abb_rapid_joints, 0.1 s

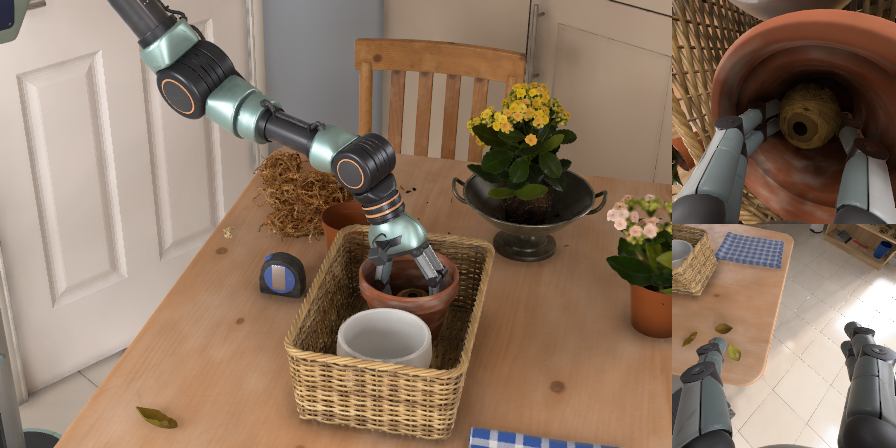R joints 19 23 97 51 -73 49, 634 -254 1045, 60 46 -66, 68 -72 12, 126, tips 0 -75 146, 12 74 147, -12 74 147. L joints 26 20 57 13 -59 11, 632 452 832, 41 15 -90, -84 -32 -44, 62, tips 0 69 147, 12 -11 149, -12 -10 149. Torso joints 811. Camera 1572 -600 1764, -64 59 -49, 68 73 -1
T_ROB_R: MoveAbsJ [18.8,23.3,96.9,50.8,-73.2,48.8], vmax, fine, tool0;
T_ROB_R: g_MoveTo 126.1;
T_ROB_R: Set_thumb [0.0,-74.9,145.6];
T_ROB_R: Set_index [11.5,73.6,146.7];
T_ROB_R: Set_middle [-11.5,73.6,146.7];
T_ROB_L: MoveAbsJ [26.2,20.1,56.6,13.3,-58.9,11.1], vmax, fine, tool0;
T_ROB_L: g_MoveTo 62.4;
T_ROB_L: Set_thumb [0.0,69.3,147.1];
T_ROB_L: Set_index [11.5,-10.7,148.9];
T_ROB_L: Set_middle [-11.5,-9.9,148.7];
Set_torso [811.0];

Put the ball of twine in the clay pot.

T_ROB_R: MoveAbsJ [18.8,23.3,96.9,50.7,-73.2,48.7], vmax, fine, tool0;
T_ROB_L: MoveAbsJ [26.4,20.1,56.4,13.3,-58.9,11.0], vmax, fine, tool0;
T_ROB_L: g_MoveTo 61.9;
T_ROB_L: Set_thumb [0.0,67.8,147.0];
T_ROB_L: Set_index [11.5,-11.9,149.0];
T_ROB_L: Set_middle [-11.5,-11.3,148.9];
